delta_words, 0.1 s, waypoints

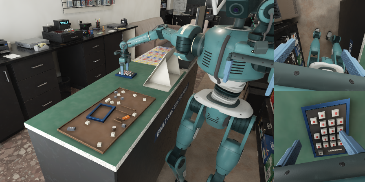R -85 543 1335, 0 100 0, 33 0 94, 90. L 340 238 496, 0 100 0, -72 0 70, 110. Base. Camera 1440, 1 48 88, 100 -2 0

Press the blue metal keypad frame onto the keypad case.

R left 17 up 11 near 87 ccw 15 open 20 L right 0 B500500500
